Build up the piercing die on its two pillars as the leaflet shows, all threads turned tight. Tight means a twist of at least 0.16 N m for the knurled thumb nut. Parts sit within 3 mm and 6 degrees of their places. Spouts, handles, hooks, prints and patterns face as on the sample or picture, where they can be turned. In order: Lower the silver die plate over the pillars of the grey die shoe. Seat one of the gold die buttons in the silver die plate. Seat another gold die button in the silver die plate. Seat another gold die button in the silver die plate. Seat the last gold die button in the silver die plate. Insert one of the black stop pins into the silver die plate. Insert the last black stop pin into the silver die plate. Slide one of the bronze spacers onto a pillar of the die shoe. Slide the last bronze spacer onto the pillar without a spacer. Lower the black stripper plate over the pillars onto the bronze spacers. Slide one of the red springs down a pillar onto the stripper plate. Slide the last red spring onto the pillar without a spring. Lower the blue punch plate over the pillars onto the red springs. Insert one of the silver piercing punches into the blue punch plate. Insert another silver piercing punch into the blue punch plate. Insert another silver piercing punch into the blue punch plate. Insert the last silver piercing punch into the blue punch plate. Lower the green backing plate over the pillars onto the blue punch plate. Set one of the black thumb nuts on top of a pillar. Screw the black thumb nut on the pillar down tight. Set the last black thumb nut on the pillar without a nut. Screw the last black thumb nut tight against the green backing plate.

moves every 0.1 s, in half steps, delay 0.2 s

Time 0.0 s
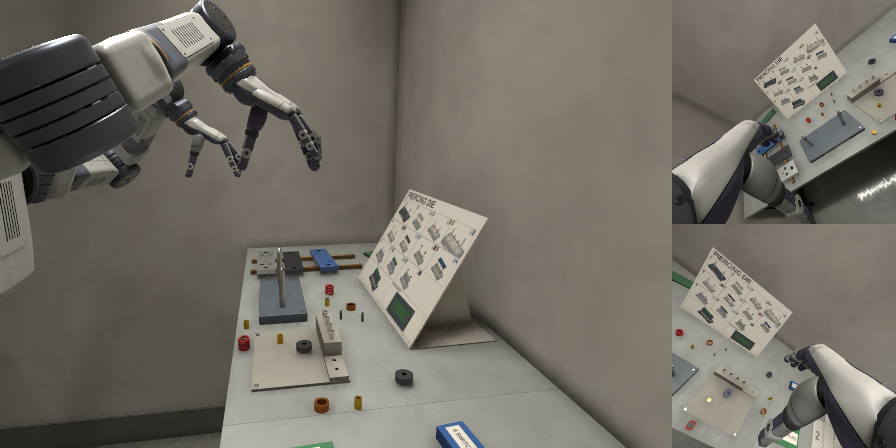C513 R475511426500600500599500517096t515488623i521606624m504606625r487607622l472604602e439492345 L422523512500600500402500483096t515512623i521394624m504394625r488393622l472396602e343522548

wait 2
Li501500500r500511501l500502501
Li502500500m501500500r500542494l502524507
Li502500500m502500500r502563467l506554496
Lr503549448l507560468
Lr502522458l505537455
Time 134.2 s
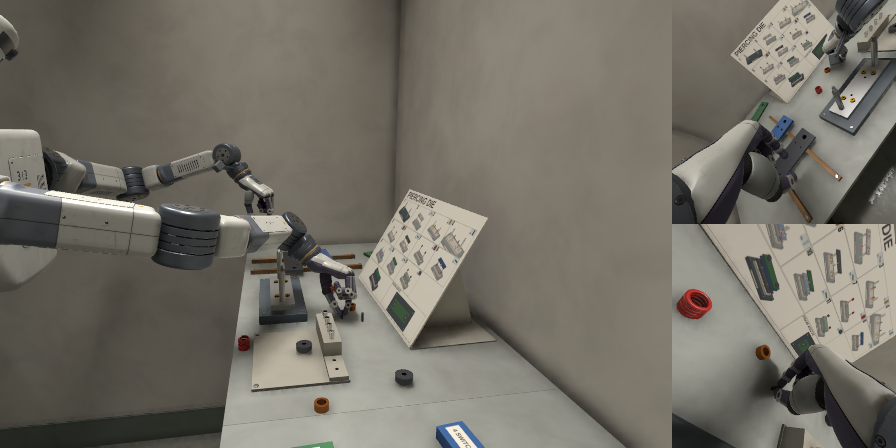C513 R502599475513593465598493519000t515540624i516557626m506543572r490540564l479539558e439539412 L441564562500600500402500518011t515472624i515434625m506457574r490460566l479461559e339538572

Rm500500497r500500497l500500498
R500498500
R500492500m500500497r500501498l500501498
R496482501
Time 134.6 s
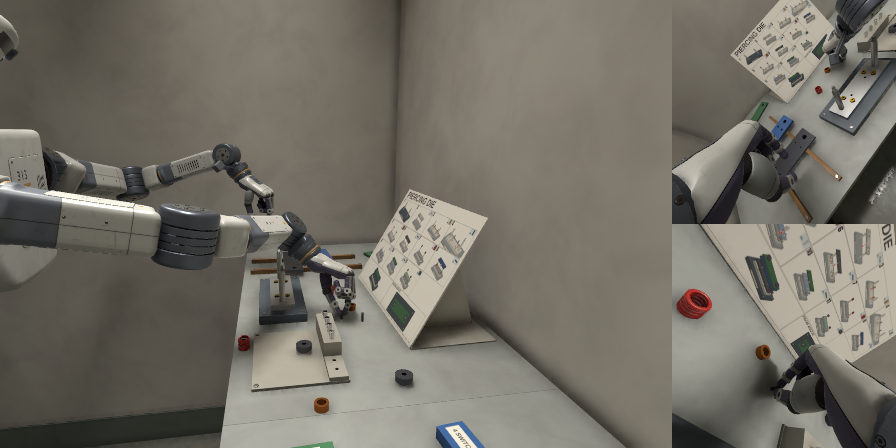C513 R502599475513593465598493519000t515540625i516556626m506544568r490540560l479539555e439539412 L441564562500600500402500518011t515472624i515434625m506457574r490460566l479461559e339538572

R482474508497500497500
R460468519495500491500m500501498r499501499l500501499
R431468533491500486500
R409470544488500483500
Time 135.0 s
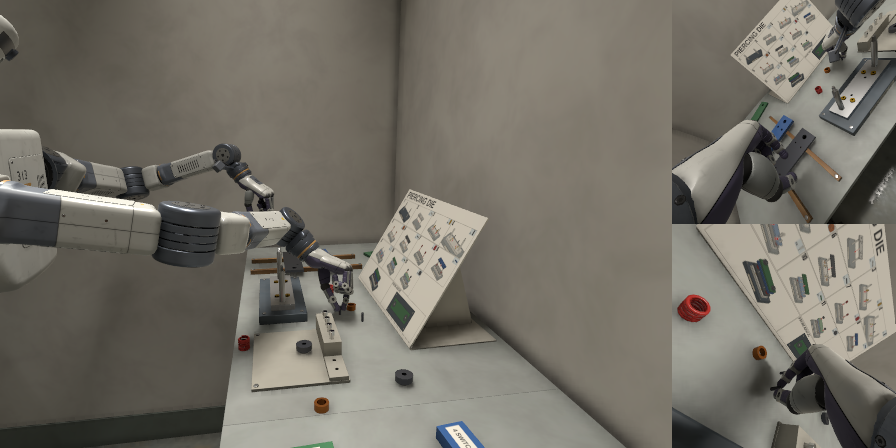C513 R499595477515592463598492519000t515540625i516556626m506544566r490541559l478541553e440537412 L441564562500600500402500518011t515472624i515434625m506457574r490460566l479461559e339538572

R396472550486500482500r500501499e479508545
R395472551486500482500
R396474550486500483500l501500499
R402476547486500483500
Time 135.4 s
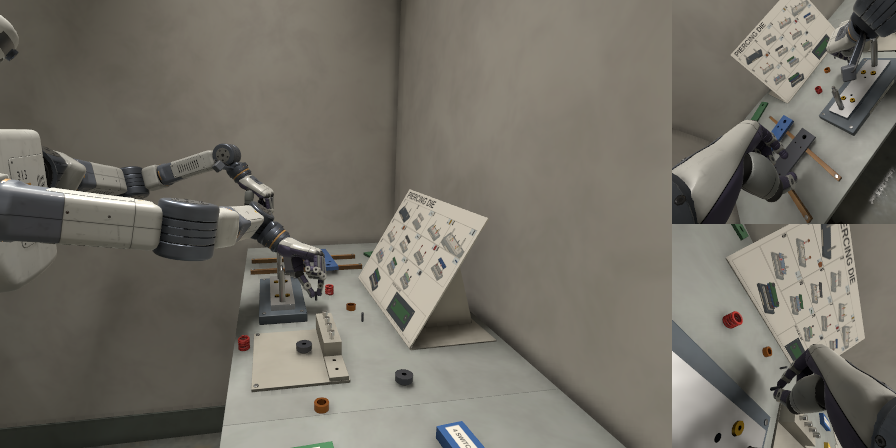C513 R482589485526586456596482521000t515540625i516556626m506545565r490542558l478541553e437538419 L441564563500600500402500518011t515472624i515434625m506457574r490460566l479461559e339538572

R420484539489500487500
R442492527493500490500e472518538
R469506514e481522521
R487516506497500499500e487522511
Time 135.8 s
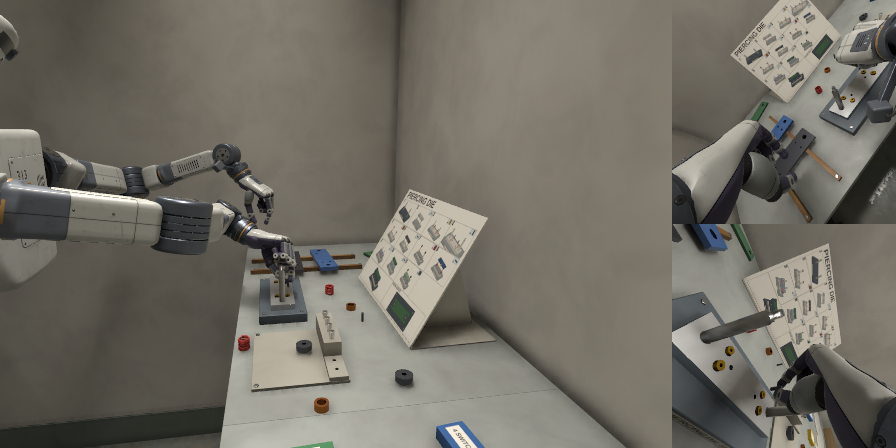C513 R466585492534580451594474522000t515540625i516556626m506545565r490542558l479541552e431538428 L441564563500600500402500518011t515472624i515434625m506457574r490460566l479461559e339538572

R500514500
R500508500
hold
hold
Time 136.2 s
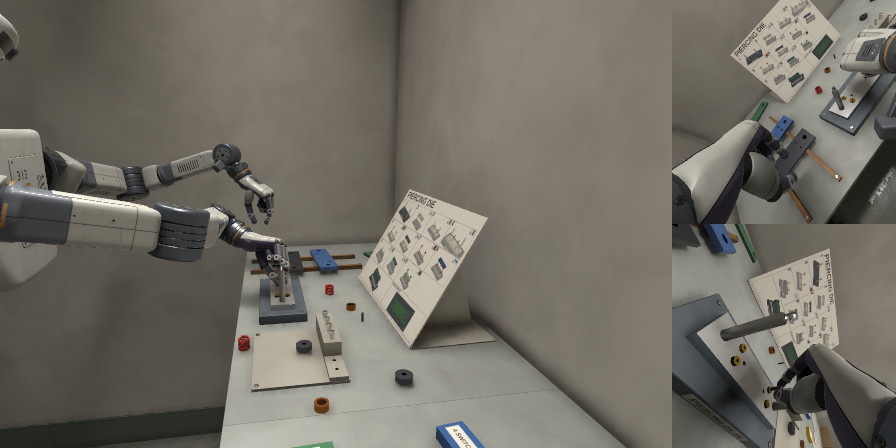C513 R465587493534579450594474523000t515540625i516556626m506545565r490542558l479541552e429541430 L441564562500600500402500518011t515472624i515434625m506457574r490460566l479461559e339538572

R496508499499500492500e494516502
R493516498497498484500e489530504
R491522499498498486500e487536500
R496514501e489526499
R496508501
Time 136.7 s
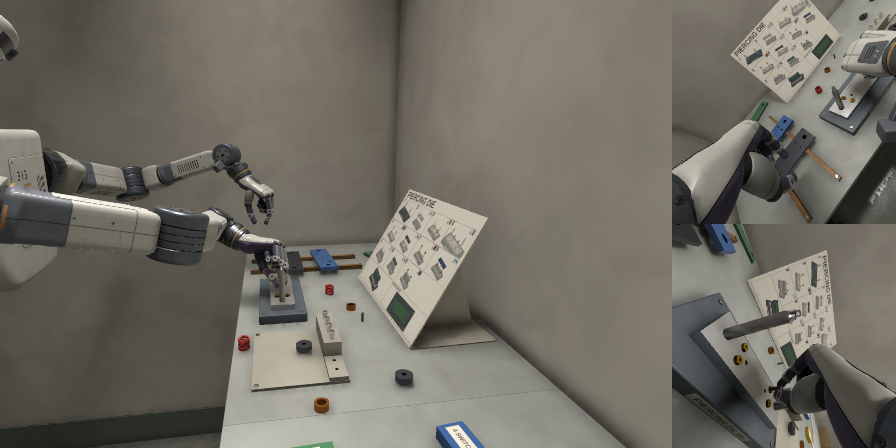C513 R464589493539577449592468523000t515540625i516556626m506545565r490542558l479541552e428545430 L441564562500600500402500518011t515472624i515434625m506457574r490460566l479461559e339538572

R497504503501500502500
R500500500508500512500
R505498496518500524500
R511496490523500532500
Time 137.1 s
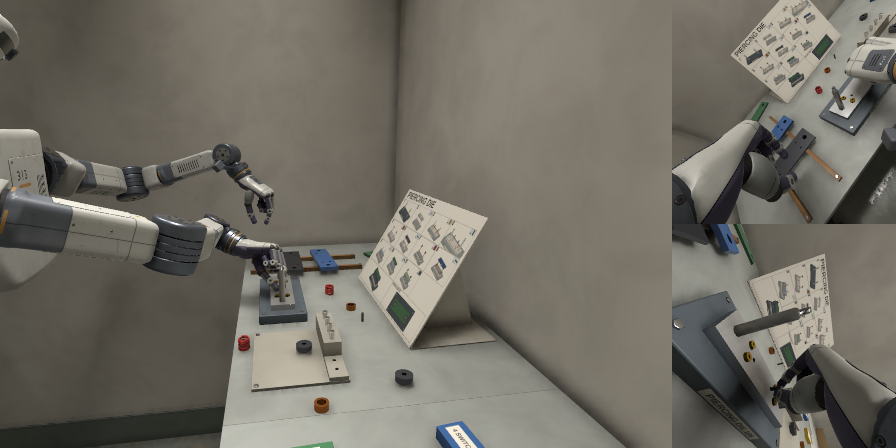C513 R463590493540577450592468524000t515540625i516556626m506545565r490542558l479541552e427547429 L441564562500600500402500518011t515472624i515434625m506457574r490460566l479461559e339538572

R513496489523500532500e530492457
R510500493516500524500e524486469
R508502498511500513500e516484484
R502504499
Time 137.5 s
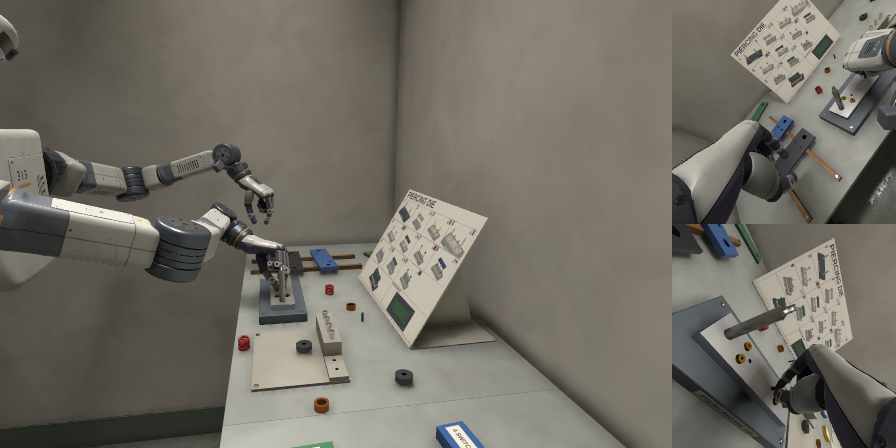C513 R465590492524589461596483520000t515540625i516556626m506545565r490542558l479541552e432546422 L441564562500600500402500518011t515472624i515434625m506457574r490460566l479461559e339538572

hold
hold
hold
Rt501504499i501496499
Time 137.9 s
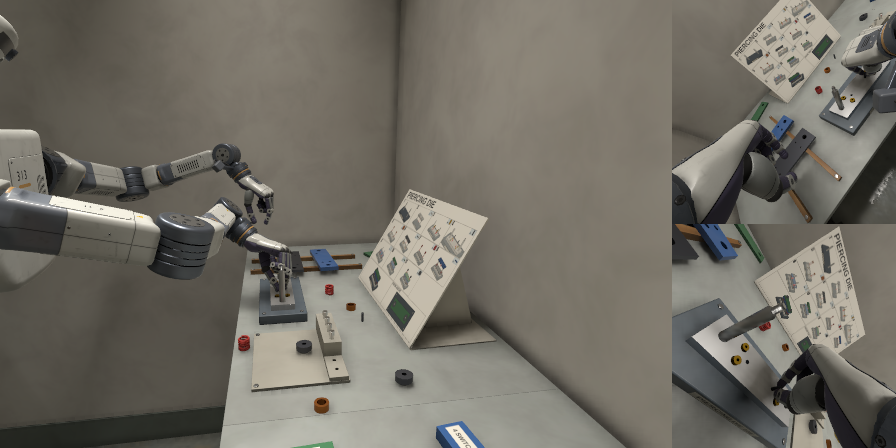C513 R465591492521591464597486520000t515540624i516556626m506545565r490542558l479541552e433545421 L441564562500600500402500518011t515472624i515434625m506457574r490460566l479461559e339538572

Rt500499500i500499500
Rt500498500i500502500
Rt500496500i499504500
Rt500493500i499506500m500500502r500500502l500499502
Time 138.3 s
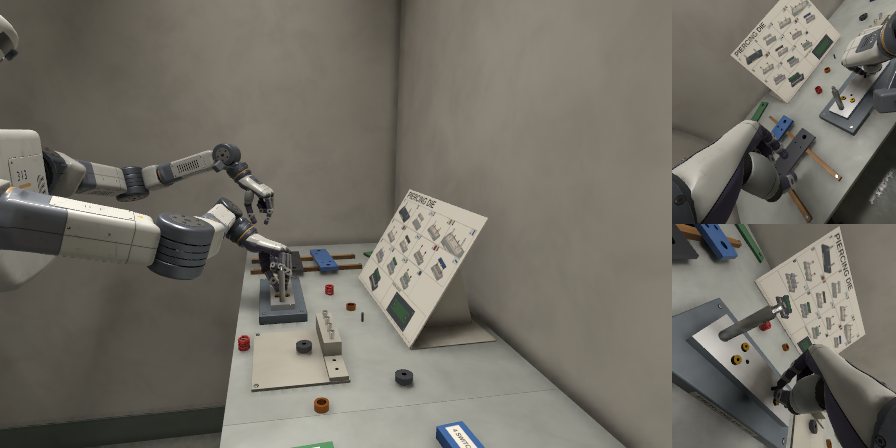C513 R465591492521591464597486520000t515539625i516557626m506545565r490542558l479541552e433545421 L441564562500600500402500518011t515472624i515434625m506457574r490460566l479461559e339538572

Ri499505500r500500503l500500503
Ri500502500m500498505r500500504l500499503
Rm500498505r500498505l500500503
Ri500499500m500500502
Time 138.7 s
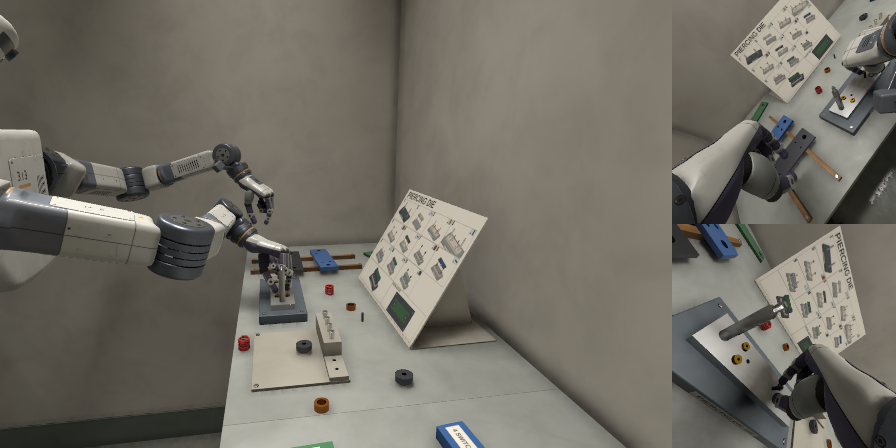C513 R465591492521591464597486520006t515532625i515562626m506544568r490542561l478541555e433545421 L441564562500600500402500518011t515472624i515434625m506457574r490460566l479461559e339538572

Rm500500502r500499503l500500502
Rm500500502r500500502
Rm500500503
Rl500499501
Rm500500502 Li500499500
Lt515496501i500489501m500498504r500500501
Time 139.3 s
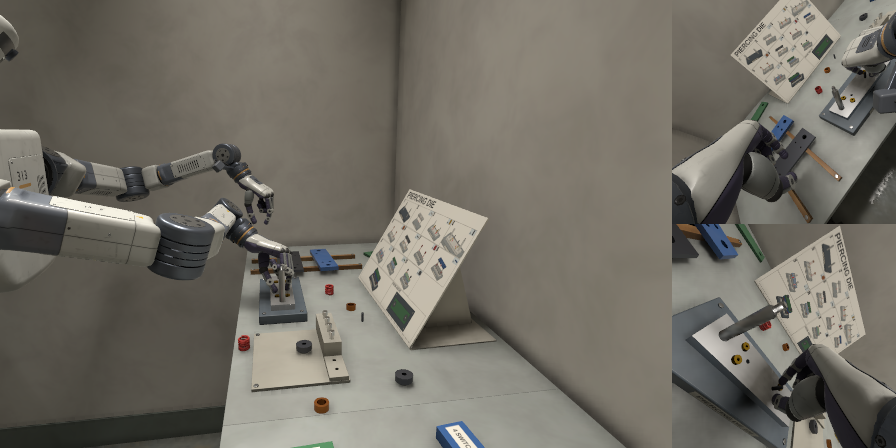C513 R465591492521591464597486520005t515532625i515561626m507543573r490540566l478540558e433545421 L441564562500600500402500518011t515472624i515434625m506457574r490460566l479461559e339538572

Rl501500501 Lt539477492i499465498m498489532r499500517l500502505
Lt549458477i503440485m497446551r496473548l496493529
Lt534445462i507442475m495402528r491422546l488460544
Lt502444456i510465480m500405492r494403514l477426524
Lt487463471i508485488r496426483l483429498
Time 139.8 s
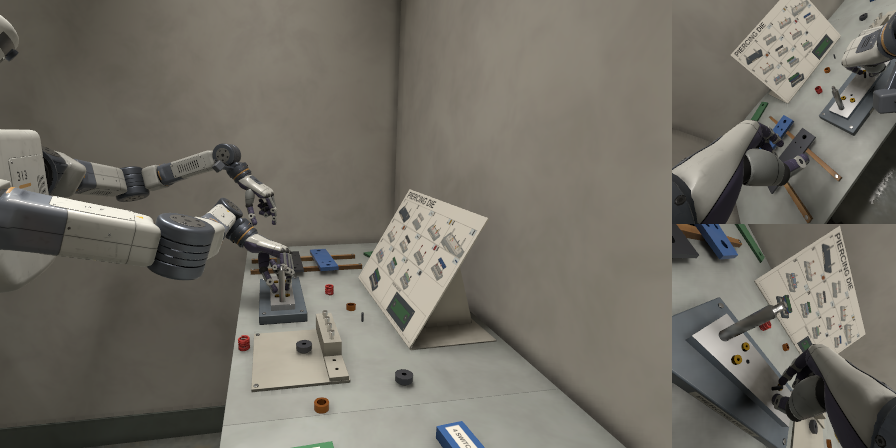C513 R465591492521591464597486520005t515532625i515561626m507543574r490540566l479540559e433545421 L441564562500600500402500518029t568433603i518375613m502402627r486431617l475452591e339538572

Lt490486489i505494494m503489492r501477488l495461486
Lt498500502i502517511m501510508r501497497l501488491
Lt501512512i498568515m500554522r502528515l502502502
Lt493522520i495593482m501596496r505577507l507541514
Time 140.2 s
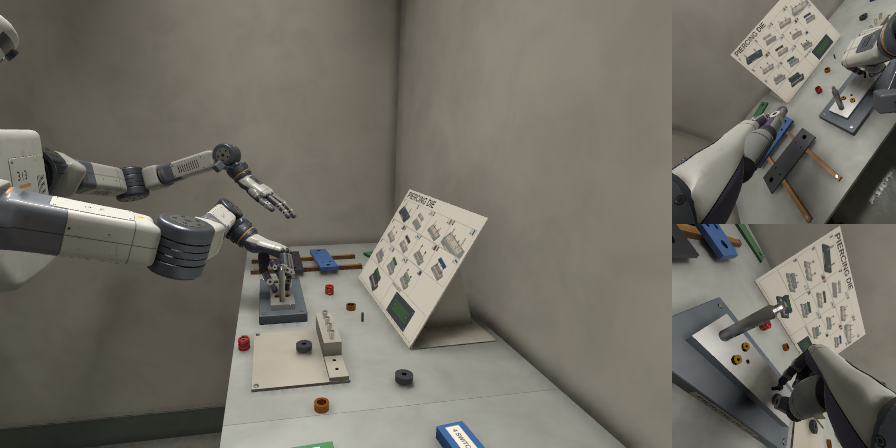C513 R465591492521591464597486520005t515532625i515561626m507543574r490540566l479540559e433545421 L441564562500600500402500518027t559398575i526361601m504352607r483363605l459384592e339538572

Lt480530521i495571450m501590454r506595467l516576493
Lt477523514m499550442r505565441l516569461
Lt484515508m500512464r502521453l517532454
Lt493506503i500500494m501501489l505504473
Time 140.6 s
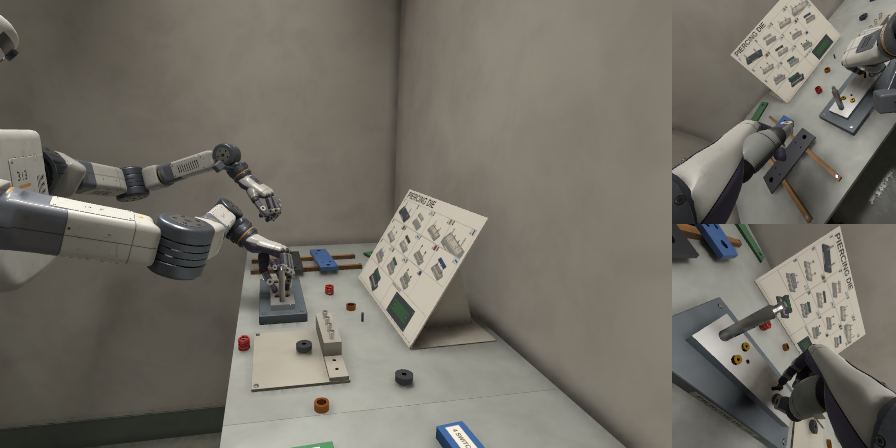C513 R465591492521591464597486520005t515532625i515561626m507543574r490540566l479540559e433545421 L441564562500600500402500518000t546424598i521458577m505457589r489457594l466449596e339538572

Lt498504501i500499496m500500494l500499491
R500496500 L501500496m500499495r500500498
R500470500501500502500e508478499 L511500475498504501500t500502499r500500498l500500498
R500438500503500503500e519446494 L521500449496508501500i500500499r500499496
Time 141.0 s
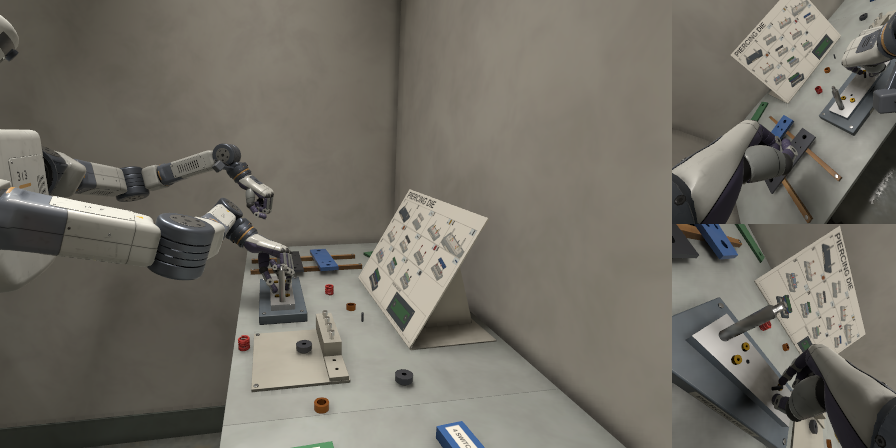C513 R465591492521591464597486520005t515532625i515561626m507543574r490540566l479540559e433545421 L441564562500600500402500518000t535434603i521458565m505460566r490463563l478462556e339538572

R503404495508498506500e532414481 L533500420494512502500r500500498l500500499
R503392482513496506500e539394464 L538500404494512502500r500499498
R507404449516496510500e545416425 L541500394494514502500
R510432415518496511500 L541500394494514502500
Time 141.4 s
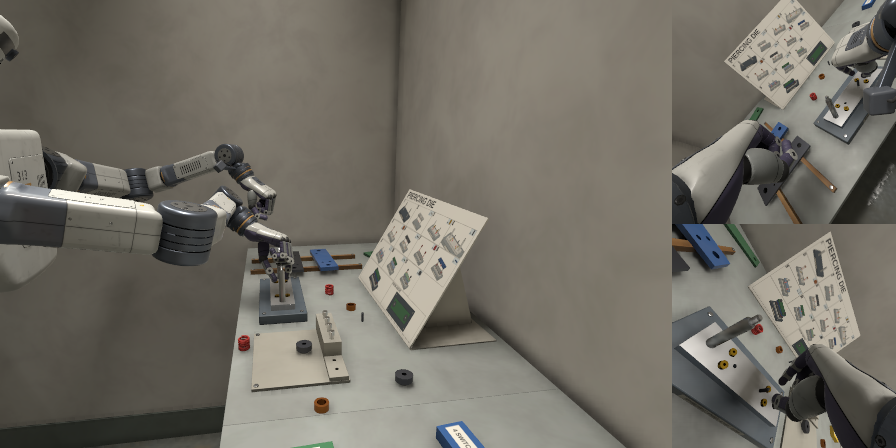C513 R465579492519592467597487520005t515532625i515561626m507543574r490540566l479540559e438532418 L445564552499600497403500523000t535435602i521458564m505460564r490463559l478462555e346540570

R514464386517496513500 L543500393492514502500
R514486376516496512500 L543504392493514504500
R514496376516496512500e516512354 L542514396492516502500
R512500376516498510500e504510350 L539528401492516502500
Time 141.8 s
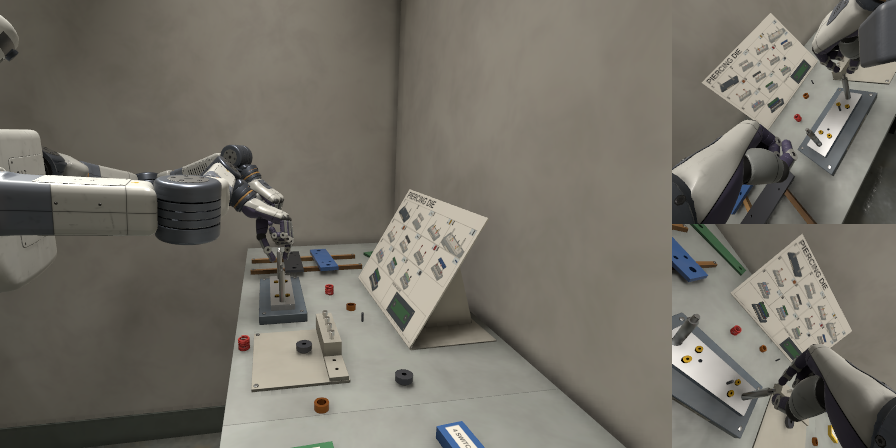C513 R467567476514597478597491522005t515532625i515561626m507543574r490540566l479540559e446528395 L453564532497600493405499531000t535435602i521458564m505460564r490462559l478462555e359544565

R512500376514498510500e491508349 L536550411492516502500
R512502376514496510500e478508347 L534566417492516502500
R514510376516496512500e463518346 L531582427492516502500
R513520384516496512500e451526356 L526584437492514502500
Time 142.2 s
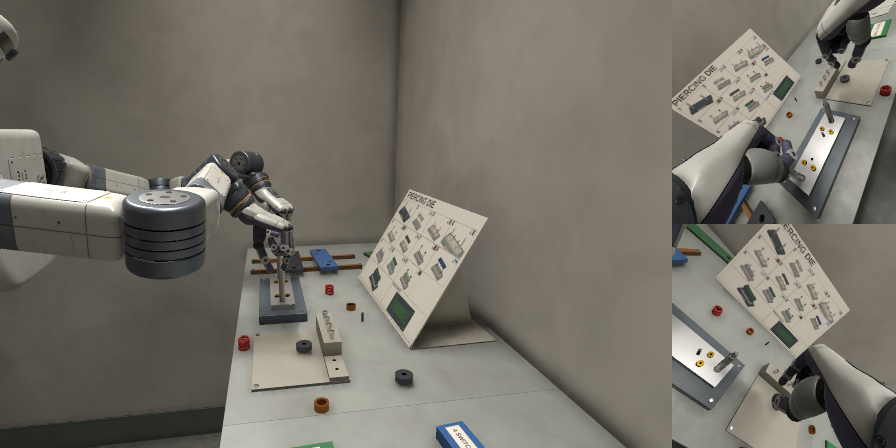C513 R469567453508599488597495523005t515532625i515561626m507543574r490540566l479540559e445529366 L460570514494599489409499541000t535435602i521458564m505460564r490462559l478462555e370549557

R510536413514498510500e453532395 L519574450494510502500
R505542450511498507500e466524433 L514554464496508501500
R502532480 L508530480
L503514495
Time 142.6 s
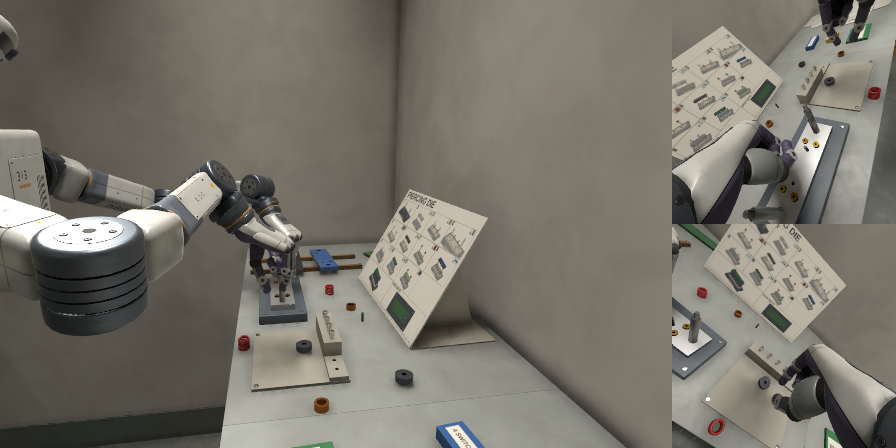C513 R471572433501600499597499525005t515532625i515561626m507543574r490540566l479540559e436534345 L465586501491599485413499549000t535435602i521458564m505460564r490462559l478462555e374555551

L500502500499500498500
hold
hold
L488512481
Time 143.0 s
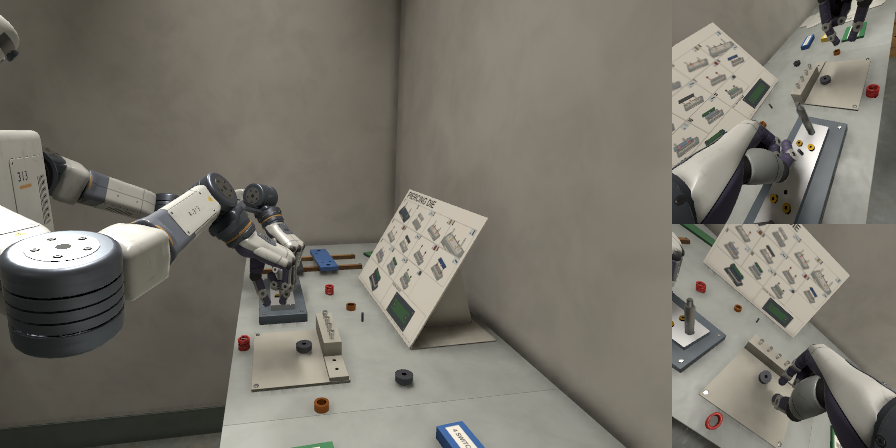C513 R471574433501600500597499525005t515532625i515561626m507543574r490540566l479540559e436535343 L465588500491598485414500550000t535435602i521458564m505460564r490462559l478462555e375556550

L474524464
L464532455
L469528462
L479526475
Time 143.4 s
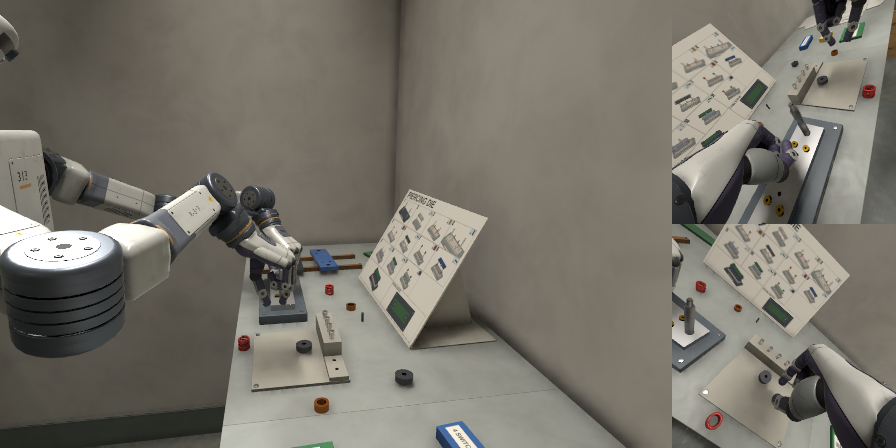C513 R471574433500600500597499525005t515532625i515561626m507543574r490540566l479540559e436535344 L461591495492599485413500550000t535435602i521458564m505460564r490462559l478462555e373559550

R500502500 L493522490
L499516498
L502510499
R500500500 L502508499
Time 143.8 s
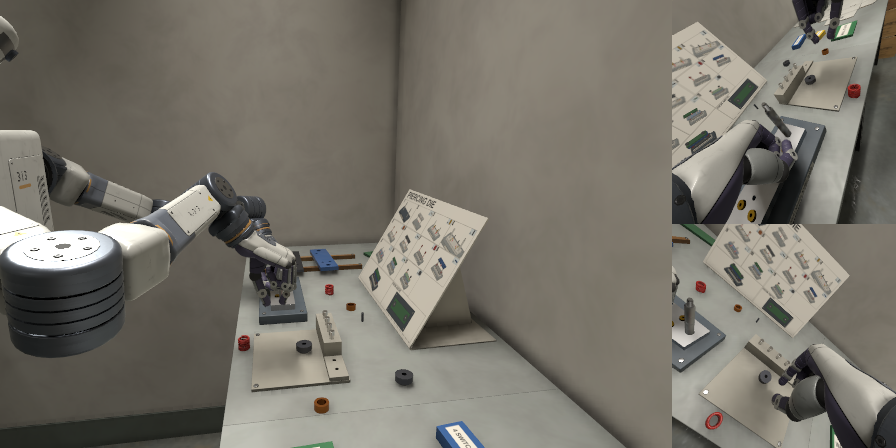C513 R471574433501600500597499525005t515532625i515561626m507543574r490540566l479540559e436535344 L459595492491599485413500550000t535435602i521458564m505460564r490462559l478462555e371561550

L502512499
L502514499m500500501
L500518500
L501524502
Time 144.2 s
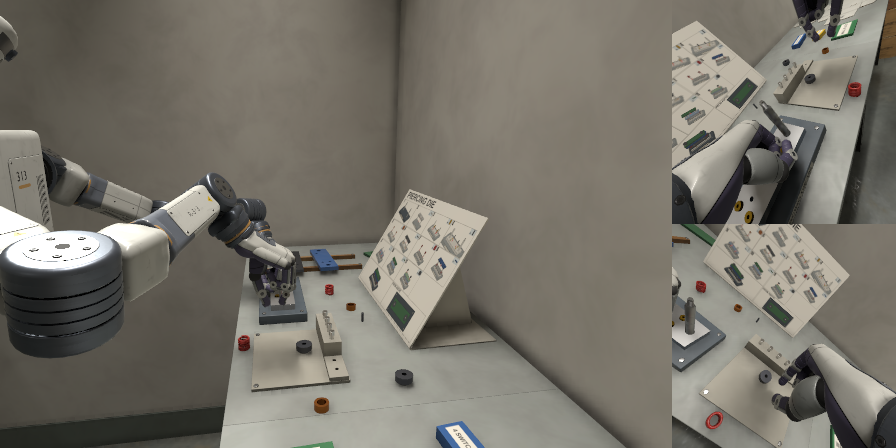C513 R471574433501600500597499525005t515532625i515561626m507543574r490540566l479540559e436535344 L459596492492599485413501550000t535435602i521458564m505460563r490462559l478462555e371562549

L499530503
L497536503
L495542504m501499501
L495542504
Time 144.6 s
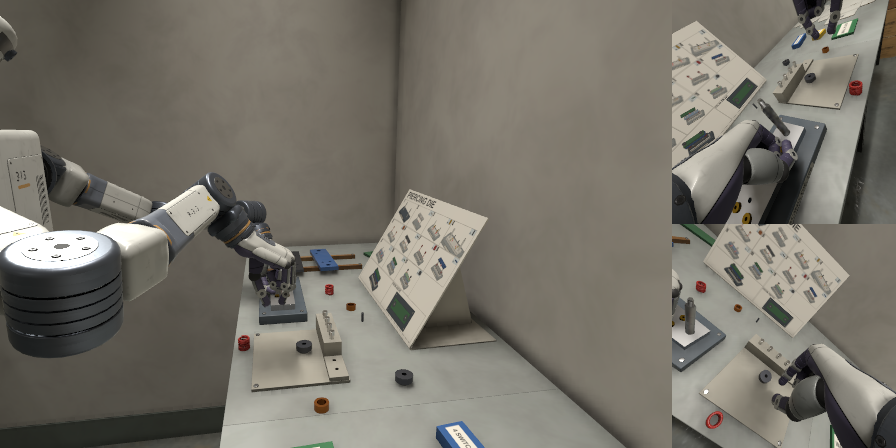C513 R470574433501600500597499525005t515532625i515561626m507543574r490540566l479540559e436535344 L460597492493599485414502550000t535435602i521458564m505460563r490462559l478462555e370563549

L495544504
L495546504
L495542504m500499502
L495526504t499499501m500498503
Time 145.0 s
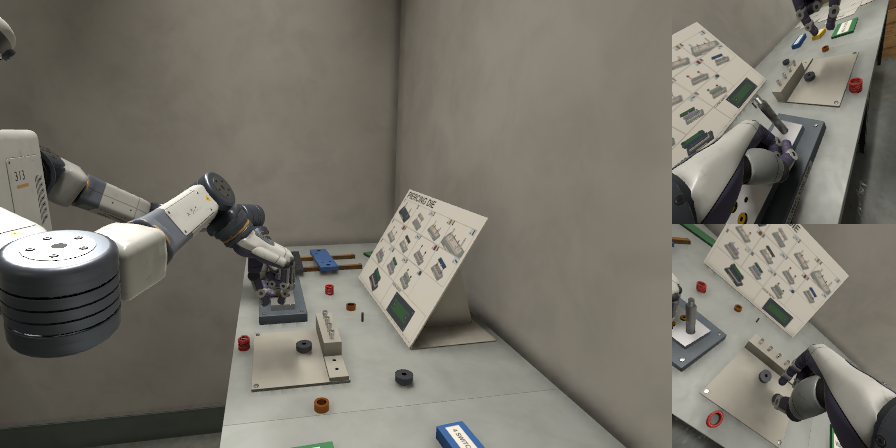C513 R470574432501600500597499525005t515532625i515561626m507543574r490540566l479540559e436535344 L460599492496599484414504550000t535435601i521458564m506460563r490462559l478462555e370563549

L497506503
L499486503e512482505
L504468505t499500500
L515452520m499500501
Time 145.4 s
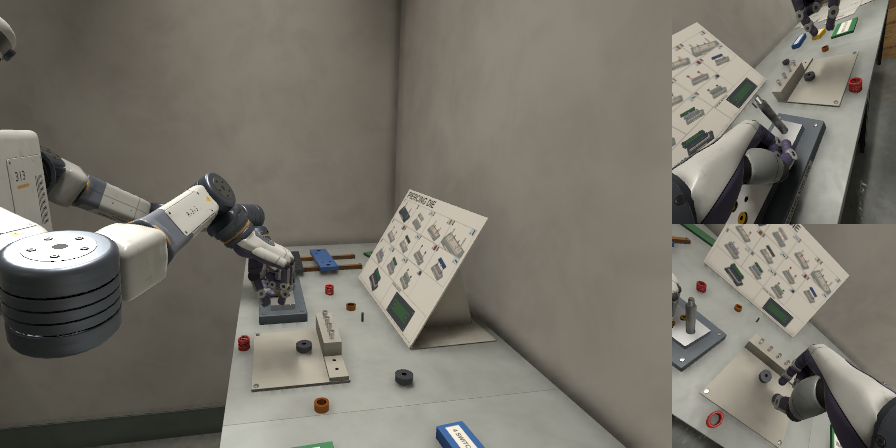C513 R471574433501600500597499525005t515532625i515561626m507543574r490540566l479540559e436535344 L459599492494599485414502550000t535435602i521458564m506459564r490462559l478462555e370563550

L526450536t500500499m500501499
L531458545
L530468541
L519482525
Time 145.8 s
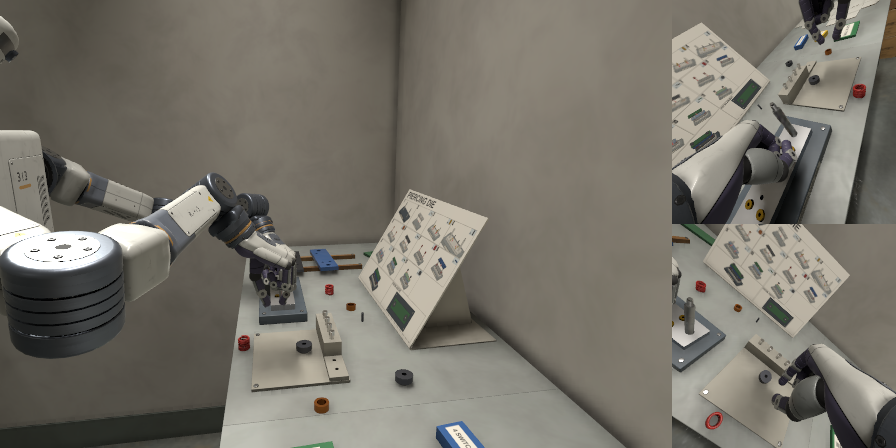C513 R471574433501600500597499525005t515532625i515561626m507543574r490540566l479540559e436535344 L462591496492599485413500550000t535435602i521458564m506459565r490462559l478462555e373557550

hold
L500500500
hold
hold
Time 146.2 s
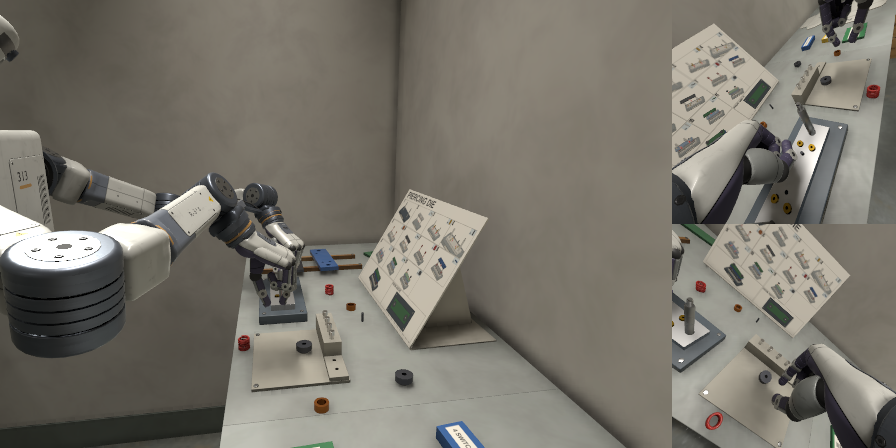C513 R471574433501600500597499525005t515532625i515561626m507543574r490540566l479540559e436535344 L465587500491598485413500550000t535435602i521458564m506459564r490462559l478462555e375556550

R524500522497500499500t500498500i500502500 L494480514502496499500
R548500545495502497500 L487454532504494499500
R573500571492504496500 L481428550506490498500
R585500582492504494500 L475418560506486498500
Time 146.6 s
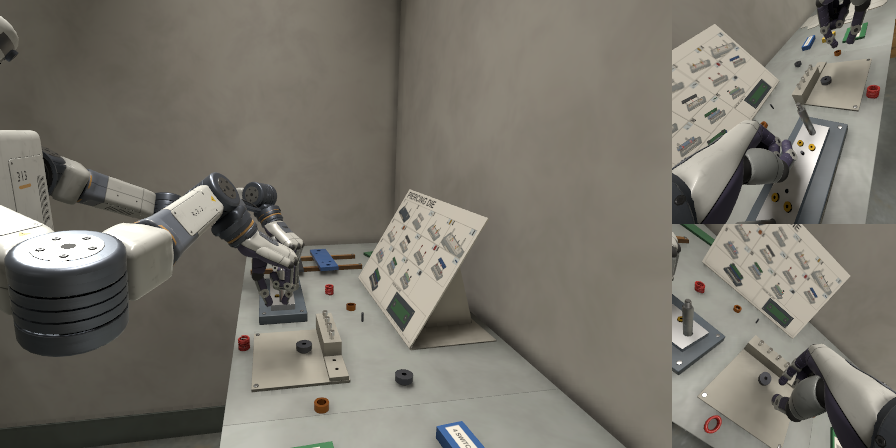C513 R476574438501600498597499524008t515530625i515563626m507543574r490540566l479540559e438535348 L464582504492599486412500548000t535435602i521458564m506459564r490462559l478462555e374554552

R591500586491504492500 L472418570506484498500
R593502586491504492500e528490619 L468426578508484498500
R593508586489504493500e520486622 L464446589508484498500
R591520586489504493500e511492625 L460462597508484498500
